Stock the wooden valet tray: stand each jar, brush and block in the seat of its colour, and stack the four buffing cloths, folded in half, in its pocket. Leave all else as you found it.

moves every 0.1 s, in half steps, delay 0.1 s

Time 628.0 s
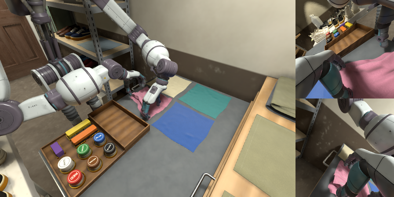C540 R476634441517598506565484574081t522507653i530608655m506608655e366591342 L500644403508599509567488574081t521492653i530392655m506391654e479575518

hold
Li499501500m500501500
hold
Lm499501500
hold
Li500501500
R501502502
R501506504
R502510506
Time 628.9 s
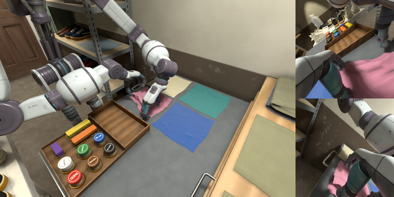C540 R477634441517598506565484574081t522507653i530608655m506608655e367591342 L500644403508599509567488573080t521492653i529392654m505392654e479575518

R501514509 Lm500500501
R502518510
R502522510
R504522509 Lm501500500
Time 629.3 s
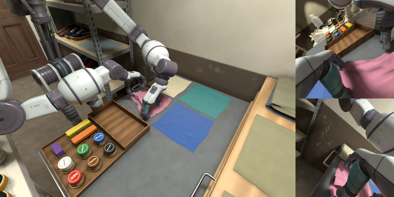C540 R477636443517598506565484574081t522507653i530608655m506608655e367592343 L500644403508599509567488573080t521492653i530392654m505392655e479575518

R506522508
R506518508 Li501500500
R503514505
R502510503
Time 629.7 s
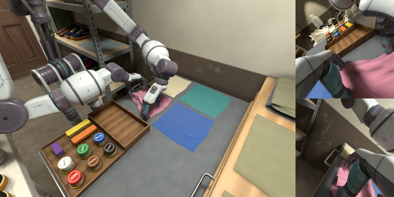C540 R478640444517598506565484574081t522507653i530608655m506608655e367593346 L500644403508599509567488574080t521492653i530393654m506392655e479575518

hold
Li500499500
Lm500501500
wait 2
R500504500 Lm499501500
R502510499 Li500499501
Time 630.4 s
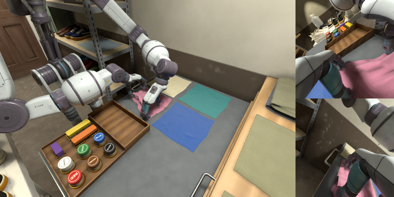C540 R478642445517598506565484574081t522507653i530608655m506608655e367594346 L500644403508599509567488574080t521492653i530392654m506392655e479575518

R503516500
R503516500
R501516502 Li500499500
Rt500502500 Lm500499500
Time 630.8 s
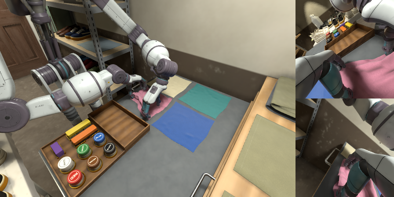C540 R479643445517598506565484574082t522506653i530608655m506608655e368594347 L500644403508599509567488574080t521492653i530392655m505392655e479575518

R499510498500500497500
R500508497 Li500498499
Rt500502501
hold
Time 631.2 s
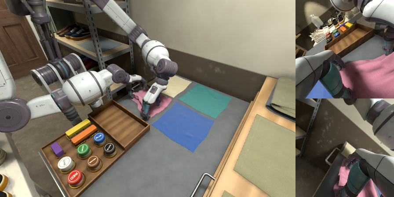C540 R478644445516599505565485574081t521507653i530608655m506608655e368594347 L500644403508599509567488574080t521492653i529393655m505392655e479575518

Rt500503501 Lm501500500
hold
Li501498500
hold
R499508498
R497508495t500503500
R494508495
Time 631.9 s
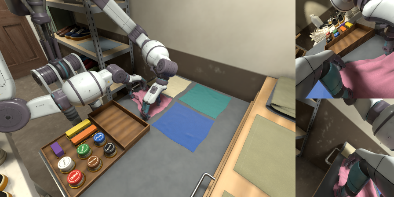C540 R478643445517598505565485574080t521508654i530608655m506608655e368594347 L500644403508599509567488574080t521492653i530392654m506392654e479575518

R491508491
R488508489
R484508487
R481508487t501495500
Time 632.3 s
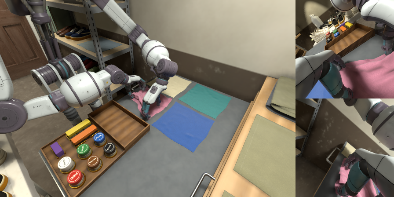C540 R477643443517598505565485574073t520515653i530608655m506608655e366594346 L500644403508599509567488574081t521492653i530392654m506392654e479575518

R480510485t502492500
R479512483t502490500
R476512483t503488500 Li500499501
R475512481t503485500
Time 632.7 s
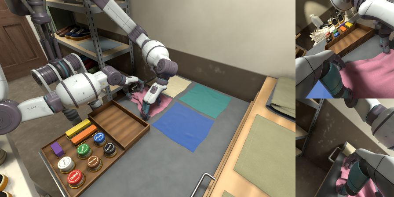C540 R473644441518598506565484574071t520517653i530608655m506608655e362593343 L500644403508599509567488574081t521492653i530392654m506392654e479575518

R473514479t503484500
R475514481t504483499
R475514481t504481499
R476514483t504480499 Li500498499
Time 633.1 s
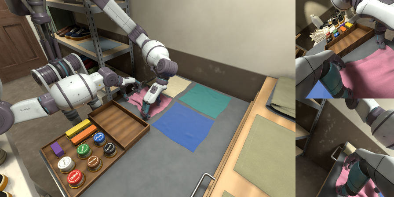C540 R469644438518598505565484574074t520514653i530608655m506608655e358592340 L500644403508599509567488574080t521492653i530392655m506392654e479575518

R479514483t504481499
R480514485t504482499
R482514485t504482499
R486514488
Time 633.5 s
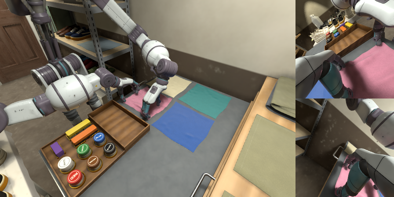C540 R466643436517598505565485574079t521509653i530608655m506608655e355591338 L500644403508599509567488574081t521492653i530392654m506392654e479575518

R489512491
Rt504484498 Lm499500500
Rt504486498 Li501499500
hold
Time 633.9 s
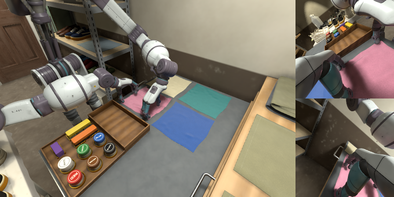C540 R464643435517598505565485574083t522505653i530608655m506608655e354590337 L500644403508599509567488574080t521492653i530392654m506392654e479575518

Rt503490499
Rt503493499
Rt503494499
Rt503495499 Lm501500500
R498510497t503496499
R498506497t503498499 L500500500
R500500500 L500496500
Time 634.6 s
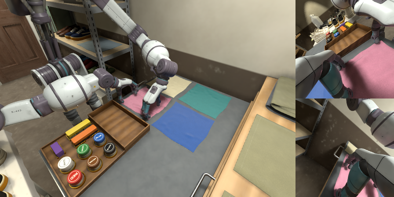C540 R464644435517598505565485574083t522505652i530608655m506608655e353590337 L500644403508599509567488574080t521492653i530392654m506392654e479575518

R502490503t502499500 L501488502i500499501
R510484510501500502500 L503482505
R520482515501500504500t499502501 L509480509497500502500i499501500
R527488521500500507500t497504502 L512486514495500503500
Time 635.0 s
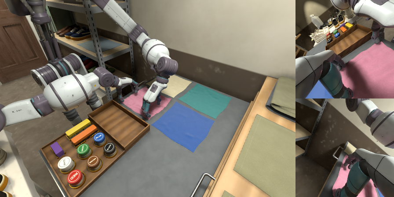C540 R465641436516598505565485574084t524504652i530608655m506608655e354590337 L501641403508599509567487573081t521492653i530391655m506392654e480574518

R531496520499502508500 L517492520493500505500
R532500521497502510500 L519498523493502507500
R532502521497502510500 L521502527493500507500
R530504523497500510500 L522506524493500507500
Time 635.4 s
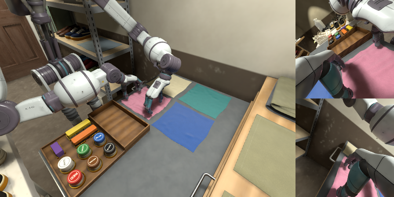C540 R472640440511599504567490574081t522507653i530608655m506608655e363592341 L504639407504600505568494573080t521492653i529392655m506392654e480573522

R528510522498500511500 L519512523495500506500
R528512519499500508500 L517512520493500505500
R523512518499500508500 L511512516495500503500
R516510516 L508512511
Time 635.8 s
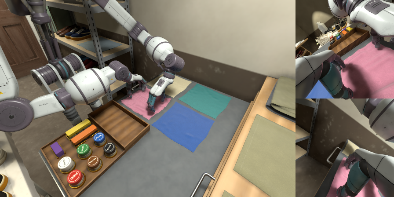C540 R477642444504600503567495574080t522508653i530608655m506608655e372593346 L508641411501600500567500574080t521492653i529392655m506392654e479572525

R511506509498500504500 L505508507
R506504505 L503506505
hold
hold
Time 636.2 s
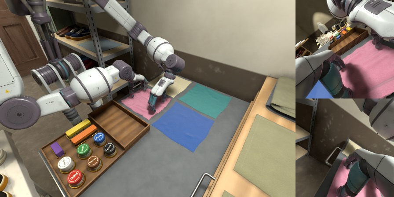C540 R479643446502600502567498574080t522508653i530608655m506608655e377593349 L509643412500600499568501574080t521492653i529392655m506392654e479572526

L500500500
hold
Ri500498500m500499500 Lt500498500i500501500m500501500
R499504498t500504500i500495500m500495500 L499504498t500495500i500505500m500505500
R498508497 L499508498
R497512495t500504500 L499512498500500503500t500495500i500503500m500502500
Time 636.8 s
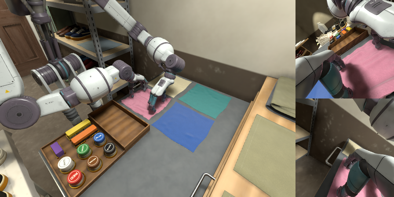C540 R479644446502600502567498574078t522508653i530606655m506607655e376593349 L509643412500600499568500574077t521491653i529393655m506393654e479572526

R497510495t500501500i500498500m500499500 L497512500t500499500m500501500
R499510498t500506500i500495500m500498500 L497510500t500497500i500503500m500502500
R500508500t500501500i499500500m500500499 L499508498t500501500i500501500m500501500
Rt500503500i500498500m500498500 L500510500
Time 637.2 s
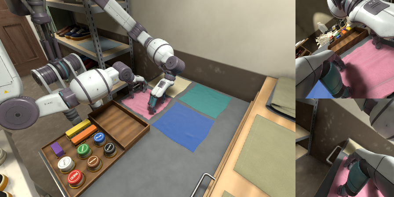C540 R478645445502600501567498574071t522512653i530602655m506603655e376593349 L508645412499600499568501574070t522487653i529397655m506396654e478573525

Rt500507500i500497500m500497500 L500510500t500501500
Rt500505500i500497500 L500510500
Rt500504500m500498500
Rm500498500
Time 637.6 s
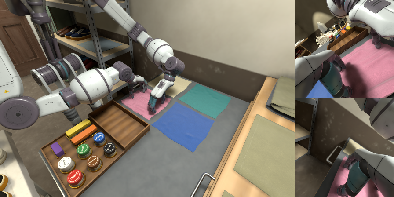C540 R478645445501600501567498574068t522512653i530599655m506602654e376593349 L508645412499600500567501574069t522487653i529397655m506397654e478573525

Rt500503500 L501510502498500501500m499499500
Ri500501500
Rt500502500 Lt499501500
Li501499500
Rt500507500i500497500m500497500 L503508500t500497500i501503500m500503500
R500506500t501516499i500492499m500494499 Lt500493500i501507500m500506500
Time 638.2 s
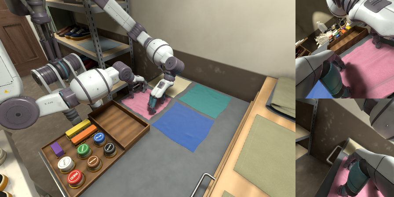C540 R478645445501600501567498574068t521512653i530600655m505602654e376593349 L508645412500600500567500574070t521487653i529397655m506397654e478573525

Rt502526497i500486498m501491498 L503506500t500490500i500510500m500510500
Rt502529496i500485498m501490498 Lt500488500i500512500m500512500
Rt502527495i500487498m500491499 L500506500t500501500i500512500m500512500
R503504500t501519496i500489498m500490499 Li500512500m500511500
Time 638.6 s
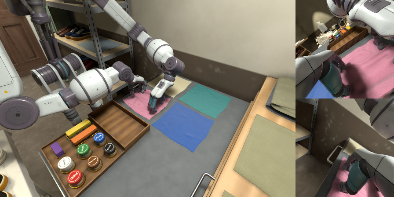C540 R478645445501600501567499574040t522530652i530586653m506593653e376593349 L508645412499600499567501574054t521479653i530404655m506406654e478573525

Rt501512497i500490498m500490499 Li500513499m500511500
R500502500t500508499i500491499m500491500 L502508503i500507499m500505500
R500504500t500507499i500492499m500493500 Li500506500m500505500
R501506502t500507499i500493499m500494500 Li500504500
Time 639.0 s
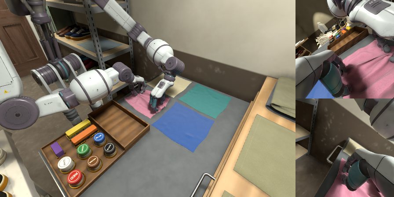C540 R478646445502600501567498574009t523548648i530574651m506581652e375593349 L508645412499600499567501574042t522481653i530417654m506419654e478573525

Rt501507498i500493498m500493499 Li500504500
R500508500t501506498i500494499m500493499 Lt500488499i500505498m500502499
Rt501504499 Lt501477497i499511496m500505498
Rt500501500i500497500m500497500 Lt502468495i499516495m500508497
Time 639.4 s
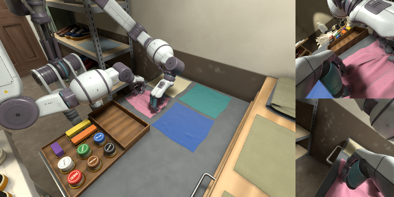C540 R478646445502600502567497574000t523553648i530569651m506575652e375593349 L508645412499600499567501574042t522483653i530420654m506421654e478573525

Rt500498502i500499501m500498501 Lt502472495m501507498
Rt499495502i500501501m500499501 Lt502481496i500509498m501507499
Rt499494503i500503502 L499504498t501490497i500507499m500507499
Rt499493503m500500501 L500504500t500494498
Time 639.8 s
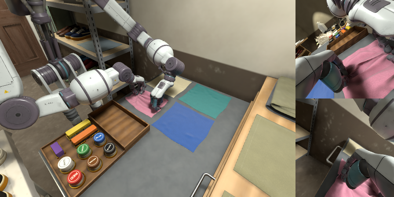C540 R479646445502600502567497574000t523551649i530568652m506574653e375593349 L508646412499600499567501574002t523454649i529434650m506430652e478573525

Rt499493502i500504501 L500506500t500496499i500505499m500504500
Rt499493502i500503501 Lt499500501i500503501m500502501
R498510497500500503500 Lt499502502i500501502
Rt500493502i500503501m500500501 Lt499503502m500501501
